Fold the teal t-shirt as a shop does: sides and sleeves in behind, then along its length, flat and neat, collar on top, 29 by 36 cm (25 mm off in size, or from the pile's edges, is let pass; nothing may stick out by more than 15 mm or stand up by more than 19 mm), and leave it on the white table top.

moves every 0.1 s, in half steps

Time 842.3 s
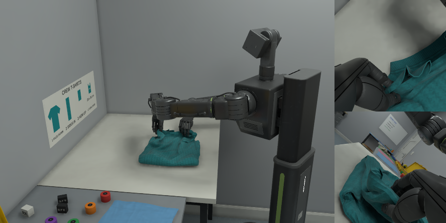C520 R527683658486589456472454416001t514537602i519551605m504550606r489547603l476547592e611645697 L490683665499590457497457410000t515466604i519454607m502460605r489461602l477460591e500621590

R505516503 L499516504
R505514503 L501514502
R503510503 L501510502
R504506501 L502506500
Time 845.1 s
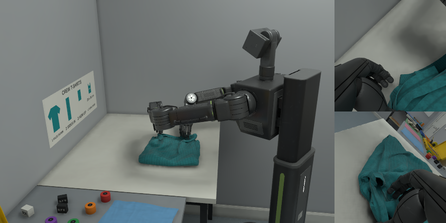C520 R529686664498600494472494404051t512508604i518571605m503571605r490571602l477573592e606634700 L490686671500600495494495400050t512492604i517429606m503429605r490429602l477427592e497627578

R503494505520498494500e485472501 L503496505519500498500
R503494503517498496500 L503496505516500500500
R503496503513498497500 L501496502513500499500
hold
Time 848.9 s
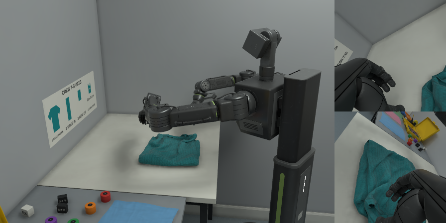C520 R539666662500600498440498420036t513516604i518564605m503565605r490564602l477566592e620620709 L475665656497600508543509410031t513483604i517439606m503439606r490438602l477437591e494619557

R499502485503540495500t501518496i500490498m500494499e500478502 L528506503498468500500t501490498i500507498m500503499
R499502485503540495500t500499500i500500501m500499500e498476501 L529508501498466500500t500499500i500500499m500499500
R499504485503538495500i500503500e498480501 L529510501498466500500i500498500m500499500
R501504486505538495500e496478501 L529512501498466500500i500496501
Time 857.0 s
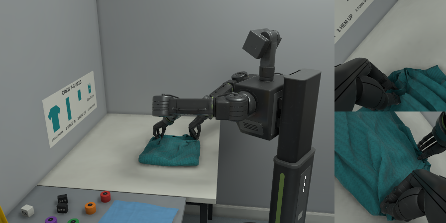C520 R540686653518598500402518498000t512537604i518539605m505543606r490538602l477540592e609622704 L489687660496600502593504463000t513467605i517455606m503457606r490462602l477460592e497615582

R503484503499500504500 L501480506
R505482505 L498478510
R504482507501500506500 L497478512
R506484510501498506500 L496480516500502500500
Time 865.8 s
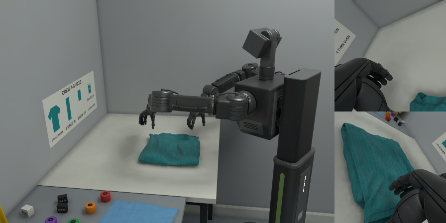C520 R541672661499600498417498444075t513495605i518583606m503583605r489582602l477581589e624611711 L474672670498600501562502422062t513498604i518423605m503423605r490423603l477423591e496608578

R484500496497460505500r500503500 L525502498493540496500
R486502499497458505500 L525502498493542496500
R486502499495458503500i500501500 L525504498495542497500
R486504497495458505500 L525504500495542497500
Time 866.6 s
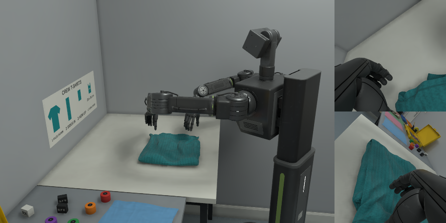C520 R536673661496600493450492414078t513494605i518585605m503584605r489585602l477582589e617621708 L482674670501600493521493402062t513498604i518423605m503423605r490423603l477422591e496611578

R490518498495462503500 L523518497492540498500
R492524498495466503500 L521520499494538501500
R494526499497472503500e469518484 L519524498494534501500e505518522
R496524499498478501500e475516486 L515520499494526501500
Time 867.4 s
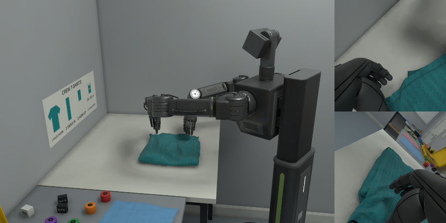C520 R534679660497599488475488404078t513494605i518585605m503584605r489585602l477582589e610627704 L486680670499599488491487401062t513498604i518423605m503423605r490423603l477422591e497615582

R502500499l500502499
hold
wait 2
R500502500t500498499i500503499m500503500r500503500l500503498 L502502499
R500506502t500496499i500505499m500505500r500505500l500505497 L502504499
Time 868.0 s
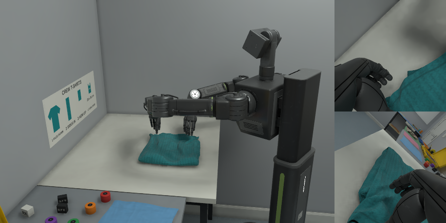C520 R534680660497599488475488404080t513493604i518586605m503586605r489586602l477584588e610627704 L486680670499599488491488401062t513498604i518423605m503423605r490423603l477422591e497615582

R497512503 L502510499
R497518505502498500500 L502514499
R496524507 L503520497
R496528507502498499500 L503524497
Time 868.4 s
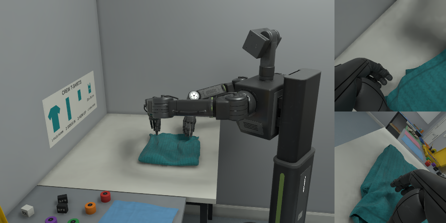C520 R533683661497599489476488404081t513490603i518589604m503589605r489590602l477586587e609628703 L486683669499599488491487401062t513498604i518423605m503423605r490423603l477422591e497616582

R497532505502498499500 L503528497
R497534503502498499500 L504530499502500500500
R500532502502498500500 L504528499
R500526500 L504526499
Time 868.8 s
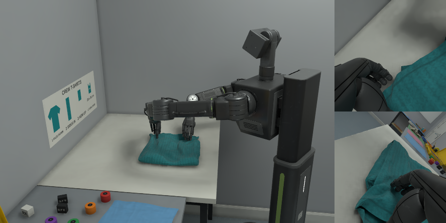C520 R533688662498599490477490403081t513490603i518589604m503589605r489590602l477586587e607631702 L486688669499599488491488401062t513498604i518423605m503423605r490423603l477422591e497619582

R502520499 L502522499
R502516499 L502516499
hold
L502504499
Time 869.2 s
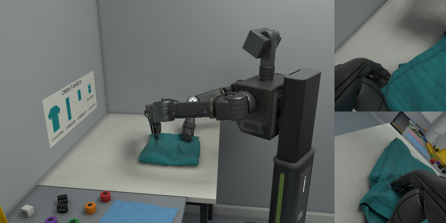C520 R533691662498599490477490403081t513490603i518590604m503589605r489590602l477586587e607633701 L486690669499599488491488401062t513498604i518423605m503423605r490423603l477422591e497621582

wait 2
Ri500499500
R501502496502500499500t500504501i500492501m500495500r500495500l500495503 L501504496t500494500i500505500m500505500r500504500l500505501
R499504494504500499500 L501504494502500500500
R498504491504500499500i500491501m500494500r500495500 L500506490t500494500i500505500
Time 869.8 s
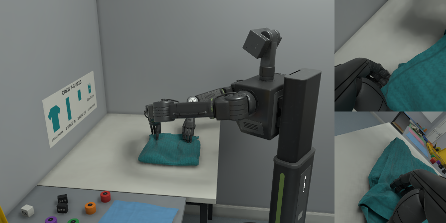C520 R532691662498600491477490403081t512491603i518585605m503587605r489586602l477582589e607633701 L486690669499599489491489401057t513495604i518425605m503426605r490426603l477426592e497621582

R498504489t500508501i500492501m500494500r500495500l500496502 L500504490500500500500t500494500i500506500m500505500r500504500l500505500
R500504492t500508501i500492501m500494501r500495500l500496502 L501504488m500505500r500504500l500505500
R500504492i500492501m500494501r500495500l500496502 L500504490496500501500t500495500i500506500m500505500r500504500l500505500
R499506494500500500500t500506500m500494500r500495500l500496501 L500504490494500501500t500495500i500506500m500505500r500505500l500505500
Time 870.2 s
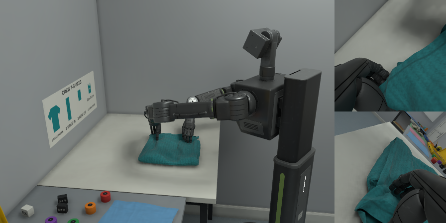C520 R532691660498600492477491403072t512496604i518580605m503581605r489580602l477577591e606633700 L486690668499599490491489401048t512491604i518429605m503432605r490430603l477432592e497621581

R500506492t500506500i500494500m500495500r500495500l500496501 L500504490t500495500m500505500r500505500l500505500
R500506492498500500500t500506500i500494500m500495500r500495500l500495500e495500497 L500504490494500501500i500505500m500505500r500505500l500505500
R500506492t500508500i500494500m500494500r500495500l499498499 L499504487494500501500t500496500i500505500m500505500r500505500l500505500
R500506492498500500500i500493500r500495500l499500499 L499504487492500500500t500496500i500505500m500504500r500506500l500505500
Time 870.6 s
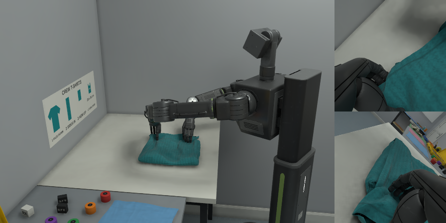C520 R532690659498600491477490403064t512500604i518576605m503577605r489574602l478570593e606632700 L486690667499599487491487401039t512487604i518433605m503438605r490436603l477438592e497621581

R500506492498500501500t500507500i500493500m500495500r500495500 L498504489492500500500t500496500m500504500r500506500l500505500
R500508492t500507501m500495501r500495500l500498499 L500506490491500502500t500496500i500505500m500504500r500506500l500505500
R500508492496500501500t500507501i500493501m500495501r500495500l500496500 L500506490489500502500t500496500m500504500r500506500l500505500
R498508491m500495500r500495500l500496500 L501506488487500501500t500496500m500504500r500506500l501505500
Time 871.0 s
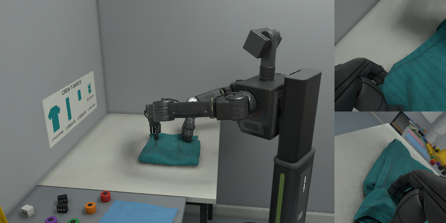C520 R532690658497599490477489403056t512503604i518571605m503572605r489568602l477568592e606632700 L486690666498599483491483402030t512482604i517437605m503443605r490443603l476444592e497620581

R498508491496500501500i500494500m500495500r500495500l500495500 L498506489485500503500t500496500i500504500m500504500r500506499l501506500
R498508491496500501500m500495500r500495500 L498506489483502502500t500496500m500504500r500506499l500505500
R498510489494500501500i500495500m500495500r500495500l500496500 L498506489481502504500t500496500i500503500m500505500r500506500l500505500
R500510490494500501500i500495500m500495500r500495500l500495500 L500506490477500503500t500496500i500503501m500505500l500505500
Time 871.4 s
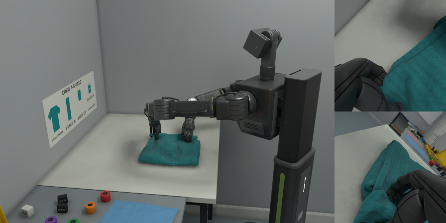C520 R531690657497599488477488403050t512504604i518566605m503567605r489563602l477563592e605633700 L486690664498597476491476403022t512478604i517441605m503447605r490450602l477450592e498619584

R500510490491500502500t501501500i500495500m500495500r500495500l500495500 L500508490470500503500t500495500i500503501m500505500r500505500l500505500
R500510492491500502500i500495500m500495500r500495500l500495500 L500508492472500504500t500495500i500502501m500505500r500506500l500506500
R500510492489500502500i500495500m500495500r500495500l500495500 L499508494477500503500t500495500i500503501m500505500l500506500
R500512492489500502500i500495500m500495500r500495500l500495500 L499508494485500503500t500494500i500503501m500505500r500505500l500505500
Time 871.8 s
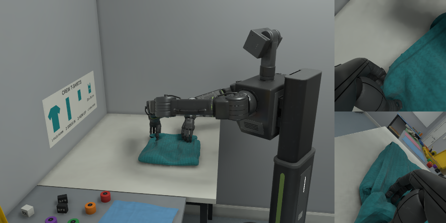C520 R531690656496599485477485404047t512502604i518562605m503562605r489557602l477558592e605634699 L486690663497593464491464407013t512475605i517447605m503452605r490456603l476456592e499618589

R498512489487500503500i500495500m500495500r500495500l500495500 Lt500494500i500502501m500506500r500506500
R498514489485500503500i500495500m500495500r500495500l500495500 Lt500493500i500503501m500506500
R499514487483500504500t500503500i500494500m500495500r500495500l500495500 Lt500491499i500503500m500507499
R499516487478500505500t500503501i500494500m500495500r500495500l500495500 Lt500496499i500504500m501506499
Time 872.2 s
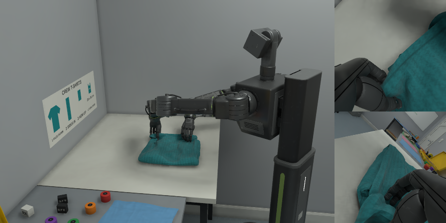C520 R531689655495598480477480405044t512499604i518556606m503555605r489551602l477551592e606636699 L486690663496592460492460409006t512473606i517452605m503457607r490461603l476460592e500618591

R501518488474500506500t500502501i500494500m500495500r500495500l500495500 Li500505500
R500520490471500508500i500494500m500495500r500495500l500495500
R501522494467500509500t501502501i500494500m500495500r500495500l500494500 Li500505499
R501526494470500507500t500502501i500494500m500494500r500495500l501494500 Li500506499
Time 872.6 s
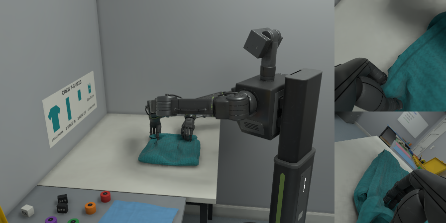C520 R530688653492595470478469407042t512495604i518549606m503549606r489545602l476544592e607639698 L486691663496592460492460409005t512475606i517456606m504459607r490462603l476460592e500618591

Rt501502501i500493500m500494500r500494500
Rt500502501i500493499m500494500r500495500 L498502500i500505499
Rt500501500i500493498m500494499 Lt501486496m500504497
Rm500494499 Lt503473490i499510495m500508495
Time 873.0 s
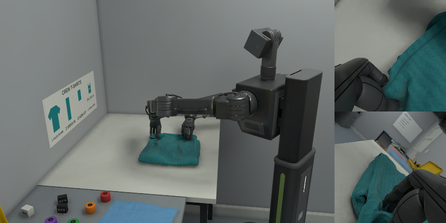C520 R530687653491593465478464409037t512494604i518542605m503543606r489539603l477540592e607641698 L486691662496591460492460409004t512475606i518458606m504459607r490462603l476460592e500618591

Rt500509502m500498499 Lt504462482i498517492m501511494
Rt501523502i499492496m500497497 Lt505461480i498518491m502512494
Rt501537500i498487493m501494496
Rt502540498i498486493m501494496 Lt505461480m502512493
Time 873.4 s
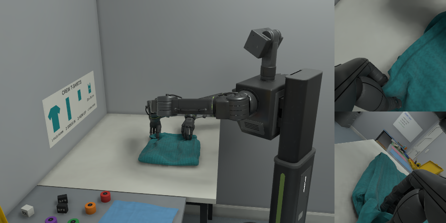C520 R530688654491594466478465409025t513497605i517532601m504537603r489538602l477540592e608641698 L486691663496591460492459409001t512473605i518458605m503460607r490462603l476460592e500619591

Ri499492496 Lr500500499
Rt503532491i499492496m500495499
Rt503532487i498489493
Li498519490
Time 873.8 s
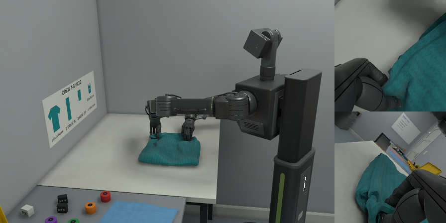C520 R530689653491592463479462410003t512518605i517533602m504535603r489538602l477540592e608642697 L486691663496591460492459409001t513472605i518457606m504459607r490461602l476460592e500618591

Rm501494497
Rt503529489
L499502498
hold
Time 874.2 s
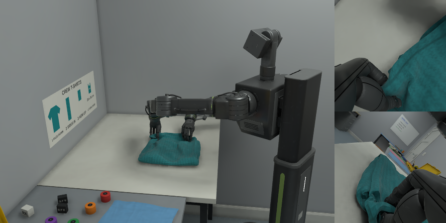C520 R530689653490592461479460411003t513519604i517534603m503535603r489538602l477540592e608643697 L486691663496591460492459409001t513472605i517457606m504459607r490461602l476460592e500618591

Rt503529489
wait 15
R501518494
R501514494 L499498498
R501508496 L499494498e500492500
R502500499 L498488500e500488498
R502490500 L500482500502500500500e499488498
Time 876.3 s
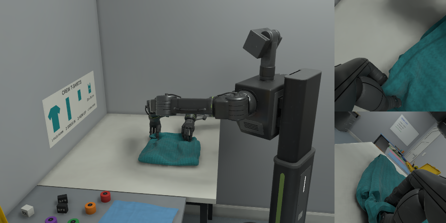C520 R530689653491592461479460411003t513519604i517534603m503535603r489538602l477540592e608643697 L486690663496591460492459409001t513472605i517457606m504459607r489461602l476460592e500617591

R503478503 L502474500502500499500e498486500
R503468505 L502466500504500499500
R504462507 L503462503506500499500
R504460509e501474513 L503462503510498500500
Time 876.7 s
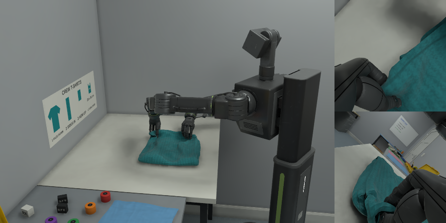C520 R530685654491591461479459411003t513519604i517535603m503535604r489538602l477540592e609641698 L486686663496592462492461408001t513471605i517457606m504459607r489461602l476460592e499614589

R506460510502502500500e501474515 L503460505513498499500
R506460510 L502460507513498499500
R506460510 L504458509513498497500
R505460512 L505458512513496499500
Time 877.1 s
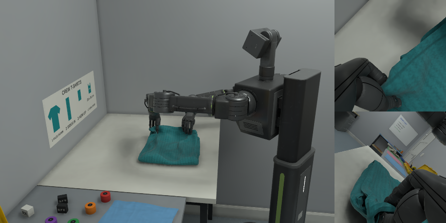C520 R531679656490592461478460411003t513519604i517535603m503535604r489538602l477540592e610637701 L486679664497595468492468406001t513471605i517457606m504459607r489461602l476460592e498612586

R506466510500502498500 L505462512513496499500
R504470507 L505466512511498498500
R504476507 L504472509509498498500
R505482505 L504478507
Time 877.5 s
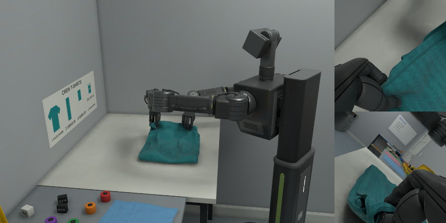C520 R531674657490592462477461411003t513519604i517535603m503535604r489538602l477540592e611635702 L486674667498596474494474404001t513471605i517457606m504458607r489461602l476460592e497610584

R503488503502500500500
L504492501502500500500
hold
hold
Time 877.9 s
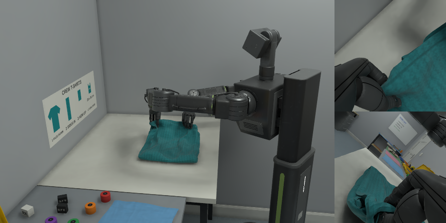C520 R531672658490592462477461411003t513519604i517535603m503535604r489538602l477540592e611634703 L487672667499597475494475403001t513471605i517457606m504458607r489461602l476460592e497610584

hold
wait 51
R504492501 L501492502502500500500
R503486505502500499500 L503484505504500501500
R504474507504502499500 L504474509506498499500
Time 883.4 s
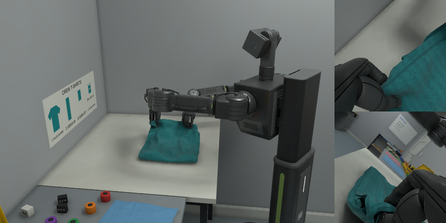C520 R531672658490592463477461411003t513519604i517535603m503535604r489538602l477540592e611634703 L486672668498597476494476403001t513471605i517457606m504458607r489461602l476460592e497609584

R505466512507502498500 L505464514506498499500
R507456514509502498500 L504454517508498500500
R506448518511502497500e501458513 L505448522510498500500e502476507
R506442518513502497500e499450512 L507444522513498499500
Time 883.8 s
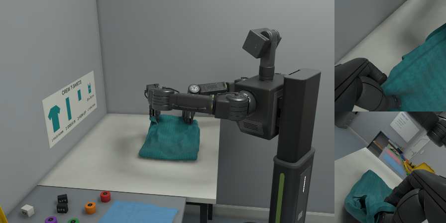C520 R532666660491594467476466409003t513519604i517535603m503535604r489538602l477540592e612629705 L487665671499598480495480402001t512471605i517457606m504458607r489461602l476460592e497607584

R507440520513502497500 L507440524513498499500
R507440520511502497500 L507440524513498499500
R508440518511502497500 L507440524513498499500
R506446518511502497500 L507444522510498500500
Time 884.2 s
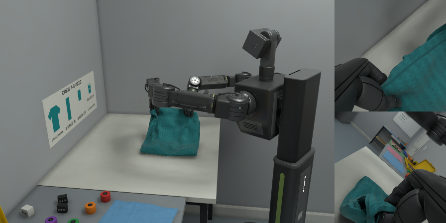C520 R533658664492596473474471408003t513519604i517534603m503535604r489538602l477540592e613622706 L487657674499599486496486401001t512471605i517457606m504458607r489461602l476460592e498603585

R506452516511502497500 L506452518510498500500
R505462512 L505462514
R504470509507500498500 L503470511506500499500
R503480505 L504480507
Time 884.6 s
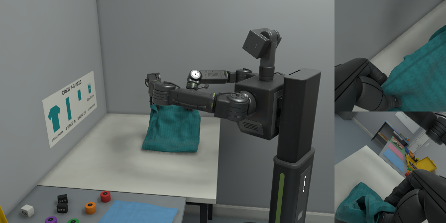C520 R533650666494597478473477406003t513519604i517534603m503535604r489538602l477540592e613617707 L488650678499600491497491400001t512471605i517457606m504458607r489461602l476460592e498601585

hold
hold
hold
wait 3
R502494500500502500500 L502492500
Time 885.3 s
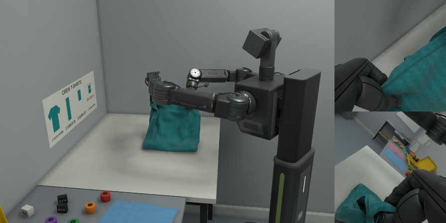C520 R533649667494598479473478406003t513519604i517534603m503535604r489538602l477540592e613616707 L488649679500600492497492400001t512471605i517457606m504458607r489461602l476460592e498601585

R503486503 L502486500502498500500
R505478505502504500500 L503476505504498501500
R504470507504506499500e501474502 L503470505506498499500
R506460510504506499500 L504460507508498500500
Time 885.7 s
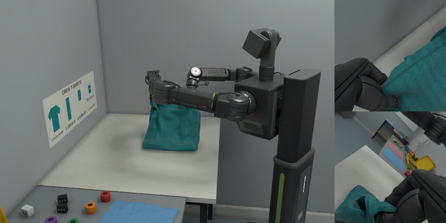C520 R533646668494598480471479407003t513519604i517534603m503535604r489538602l477540592e613614707 L488646679500600493497493400001t512471605i517457606m504458607r489461602l476460592e498600585

R506454510505508497500 L504454509508498500500
R505450512505508497500 L505450512508498500500
R505448512507508498500 L505448514508498500500e506482508
R505448512507508498500 L505448514510498500500e506478510
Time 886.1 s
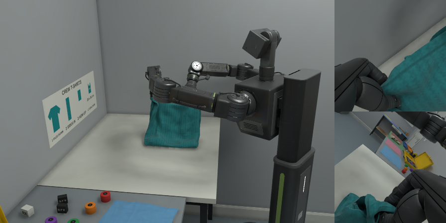C520 R534639670494598483467482407003t513519604i517534603m503535604r489538602l477540592e614609708 L488639681500600498498498400001t512471605i517457606m504458607r489461602l476460592e499598586

R505448512507508498500 L505446512510498500500
R505448512505508497500 L505446512510498500500
R505448514505510497500e507458498 L505448512510498500500
R505448514505510497500e509452496 L505448514510498500500
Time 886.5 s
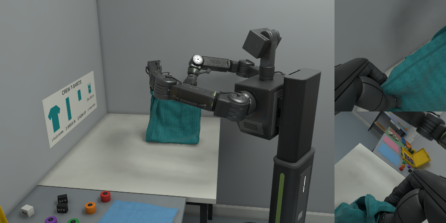C520 R534631672495599486463485408003t512519604i517534603m503535604r489538602l477540592e615604708 L489630684500600503500503400001t512471605i517457606m504458607r489461602l476460592e500595586

R507448514506510499500e509450496 L505448512508498500500
R505452512506508499500 L506452510508498500500
R506456510504506499500 L504458509508498500500
R504466507504504499500 L502466507
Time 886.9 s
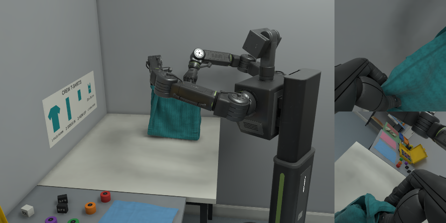C520 R535623675495599490458488410003t512519604i517534603m503535604r489538602l477540592e617597707 L489623686500600508501508400001t512471605i517457606m504458607r489461602l476460592e501592587

R503474505502504499500 L503474505504500499500
hold
R502490500 L502492500502500500500
hold
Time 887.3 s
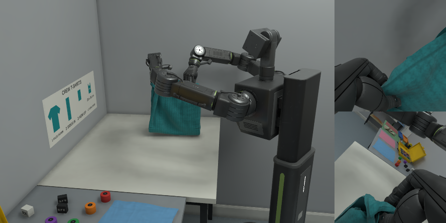C520 R535620675495599491457489410003t512519604i517534603m503535604r489538602l477540592e617595707 L489620687500600510501510400001t512471605i517457606m504458607r489461602l476460592e501591587

hold
hold
hold
hold
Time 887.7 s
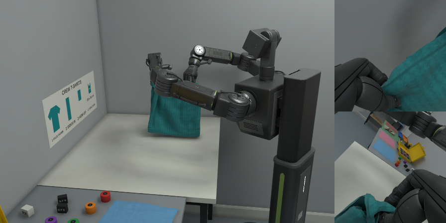C520 R535620676495599491457490411003t512519604i517534603m503535604r489538602l477540592e617595707 L489620687500599510501510401001t512471605i517457606m504458607r489461602l476460592e501591587

hold
hold
hold
hold
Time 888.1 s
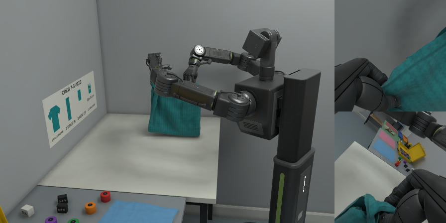C520 R535620676495599491457490411003t512519604i517534603m503535604r489538602l477540592e617595707 L489620687500599510501510401001t512471605i517457606m504458607r489461602l476460592e501591587

hold
hold
hold
hold
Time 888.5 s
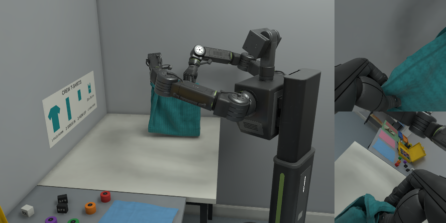C520 R535620676495599491457490411003t512519604i517534603m503535604r489538602l477540592e617595707 L489620687500599510501510401001t512471605i517457606m504458607r489461602l476460592e501591587

hold
hold
R500496490502500500500 L501494488
R499494479502498499500 L499492479502500500500
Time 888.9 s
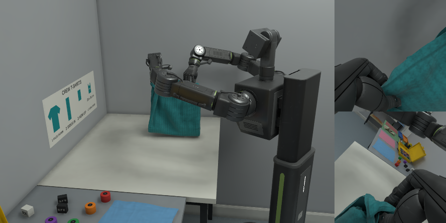C520 R535620675495599491457490411003t512519604i517534603m503535604r489538602l477540592e617595707 L489620687500600510501510401001t512471605i517457606m504458607r489461602l476460592e501591587

R496492466504496499500 L496490466
R493492453504494499500 L494492455504500499500
R491500444505494497500 L491500444506500499500
R489512436505492497500 L489512436508502500500
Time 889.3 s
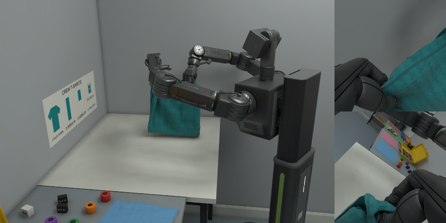C520 R534619669497600493459492409003t512519604i517534602m503535604r489538602l477540592e614594705 L488619681500599512501512401001t512471605i517457606m504458607r489461602l476460592e499592580

R489528434505494497500e468498486 L489528434511502498500e477522423
R489540434507492498500 L488540431511504498500
R489546436507494498500 L489546434511504498500
R489548436507494498500 L489548436510504500500
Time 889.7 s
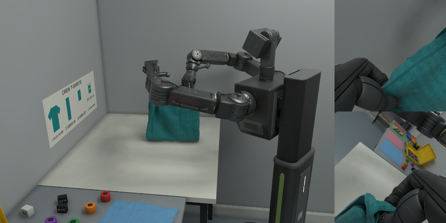C520 R532625659499600496462496407003t512519604i517534602m503535604r489538602l477540592e609594703 L486624671500598518499518402001t512471605i517457606m504458607r489461602l476460592e495596567

R491548436507494498500 L490548438508504500500
R490548438507494498500 L490548438508504500500
R492548438507494498500 L490548438506506499500
R490548440507496498500e464504479 L490548438506506499500
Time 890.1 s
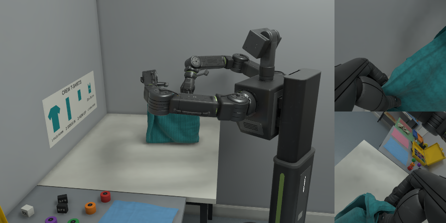C520 R530633649500600500465500406003t512519604i517534602m503535604r489538602l477540592e604595701 L484632661500597523497523403001t512471605i517457606m504458607r489461602l476460592e494602555

R490548440506496499500 L492550440506506499500
R491550442507496498500 L491550442506506499500
R491552442507494498500 L491552442506506499500
R491552442509494498500 L491552442506506499500
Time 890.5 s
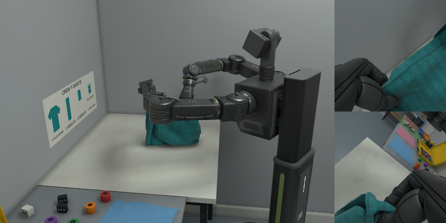C520 R528641640502600504468504405003t513519604i517534602m503535603r489538602l477540592e598596697 L483641651501596526494526404001t512471605i517457606m504458607r489461602l476460592e495607545

R491552442 L491552442506506499500
R491552442506496499500 L491552442506506499500
R493552443506498499500e462508468 L491552444509504498500
R493552445506500499500 L491552444509504498500
